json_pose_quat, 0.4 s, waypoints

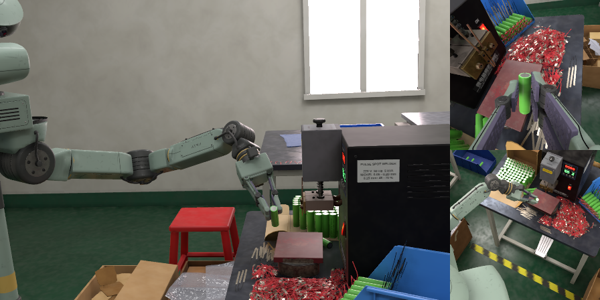R 652 -458 125, -24 -76 -60, -86 45 -22, 17. Camera -159 -1353 529, 59 78 -21, 79 -61 -6
{"arm": {"position": [0.652, -0.458, 0.125], "rotation": [0.319, 0.422, -0.789, 0.312], "gripper": 0.017}}

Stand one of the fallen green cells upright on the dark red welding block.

{"arm": {"position": [0.630, -0.488, 0.121], "rotation": [0.418, 0.454, -0.692, 0.373], "gripper": 0.000}}
